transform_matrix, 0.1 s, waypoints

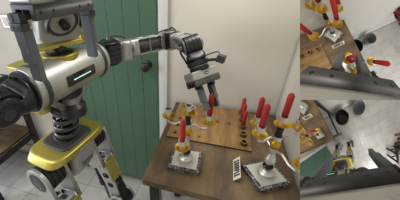R 285 -187 533, 0 0 -100, 0 -100 0, 110. L 466 195 278, 46 -25 -85, -49 -87 0, 35. Base. Camera 571 -433 648, -41 77 -50, 89 45 -3
right matrix: 1.000 -0.001 0.000 0.285 -0.001 -1.000 0.002 -0.187 0.000 -0.002 -1.000 0.533; gripper: 0.110
left matrix: 0.746 -0.485 0.457 0.466 -0.414 -0.874 -0.252 0.195 0.522 -0.001 -0.853 0.278; gripper: 0.035
base: 0.000 0.000 0.000

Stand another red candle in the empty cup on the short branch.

right matrix: 1.000 -0.001 0.000 0.286 -0.001 -1.000 0.002 -0.187 0.000 -0.002 -1.000 0.532
left matrix: 0.747 -0.483 0.457 0.466 -0.414 -0.875 -0.249 0.195 0.521 -0.003 -0.854 0.279
